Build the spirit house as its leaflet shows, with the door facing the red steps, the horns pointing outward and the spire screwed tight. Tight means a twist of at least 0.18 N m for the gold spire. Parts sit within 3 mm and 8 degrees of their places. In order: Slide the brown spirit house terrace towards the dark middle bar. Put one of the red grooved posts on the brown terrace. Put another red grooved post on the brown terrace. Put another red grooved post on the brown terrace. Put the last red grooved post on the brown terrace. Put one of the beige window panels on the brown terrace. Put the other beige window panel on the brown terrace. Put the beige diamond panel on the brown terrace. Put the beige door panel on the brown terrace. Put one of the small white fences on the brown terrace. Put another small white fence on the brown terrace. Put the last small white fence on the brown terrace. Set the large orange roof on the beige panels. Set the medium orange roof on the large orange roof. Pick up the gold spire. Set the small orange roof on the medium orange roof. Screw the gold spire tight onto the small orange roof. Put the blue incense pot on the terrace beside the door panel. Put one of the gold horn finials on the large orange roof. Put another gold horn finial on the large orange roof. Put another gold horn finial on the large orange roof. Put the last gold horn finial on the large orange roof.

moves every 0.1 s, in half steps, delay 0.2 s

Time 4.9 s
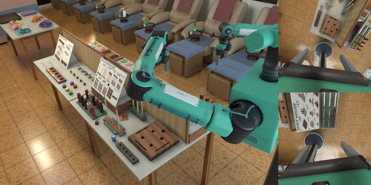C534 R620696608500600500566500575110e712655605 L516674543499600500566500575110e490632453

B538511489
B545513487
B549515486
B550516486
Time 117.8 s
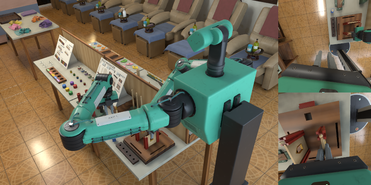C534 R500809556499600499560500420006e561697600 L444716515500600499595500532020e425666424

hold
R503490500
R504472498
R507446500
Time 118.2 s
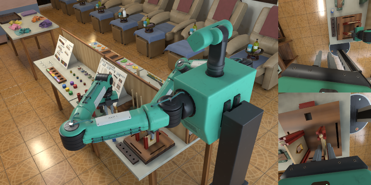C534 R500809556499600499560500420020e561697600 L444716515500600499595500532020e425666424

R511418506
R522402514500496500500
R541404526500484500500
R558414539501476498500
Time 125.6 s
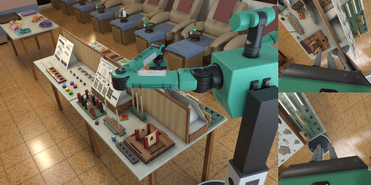C534 R647761628501600499595499531026e726663635 L517716600500600499600500493020e466666522

R425572478499482502500
R425572478499482502500
R427572477502482501500
R428572477502482501500e407556507
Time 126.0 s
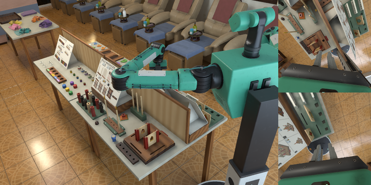C534 R630777624501600499590500543026e706675641 L517716599500600499600500493020e466666522

R429574477499482502500e409558499
R439580482499484502500e419558493
R452582485501486502500e433564487
R473568491502492501500
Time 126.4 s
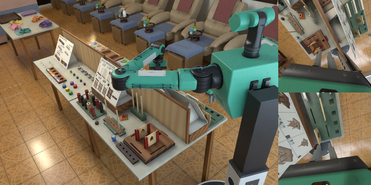C534 R614793619501600499584500555026e687688641 L517716599500600499600500493020e466666522

R491548494
R501524498
hold
hold
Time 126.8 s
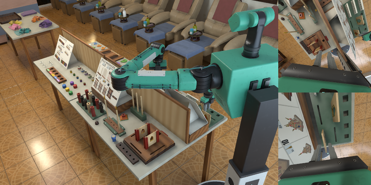C534 R609806618501600500581499559026e681696638 L517716600500600499600500493020e466666522

hold
R502498499
hold
R504498499
hold
R504498501
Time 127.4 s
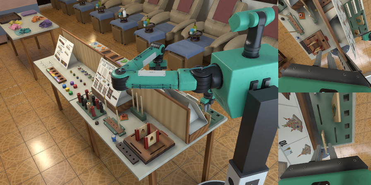C534 R609807618501600500581499559026e681696639 L517716599500600499600500494020e466666522

hold
hold
hold
R502512492499498502500
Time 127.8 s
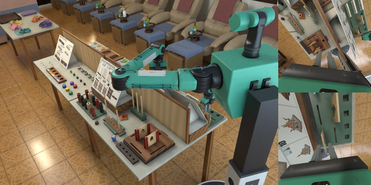C534 R609806618500600500581499559026e681696639 L517716599500600499600500493020e466666522

R503528490
R503540490
R503544497500498500500
R502542499
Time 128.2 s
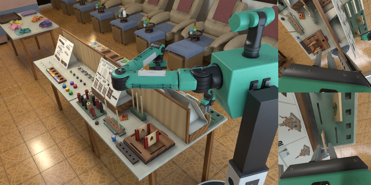C534 R609813617500600500580500559026e680700637 L517716599500600499600500493020e466666522

R501532498
R501518498
hold
hold
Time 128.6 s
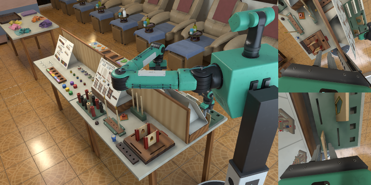C534 R609819617500600500580500560026e679704635 L517716600500600499600500493020e466666522

R504498499500500500474
hold
R502498499
hold
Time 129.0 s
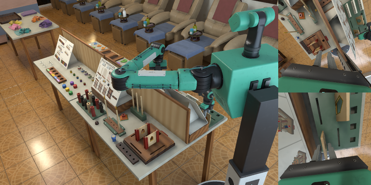C534 R609819617500600500580500560005e679704635 L517716599500600499600500493020e466666522

hold
hold
R502476499 L521510508500496500506
R504448499 L541524519500492500500
R510422501 L562538533500488500500
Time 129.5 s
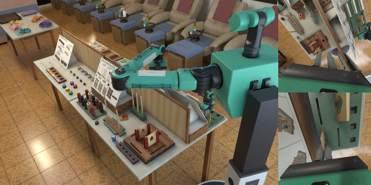C534 R609817617500600500580500560005e679703636 L519717600500600499600500495024e466666524

R520406503500502500500 L576548541500484500500
R541406511500510500500 L582552542500482500500
R560412516498516499500 L584552543502480501500e529516596
R572418519498518499500 L584552543502480501500
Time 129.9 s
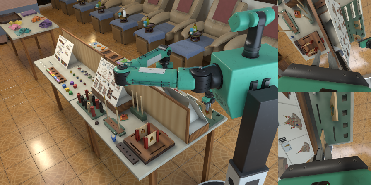C534 R613799618500600500582500558005e687691640 L533727608500600499600500506026e469669541

R575420520500518500500e586436502 L584554543502482501500
R575422520500520500500e586436496 L582556542500482500500
R575422520500520500500e590436488 L580558542500482500500
R575424520500518500500 L578560543502482501500
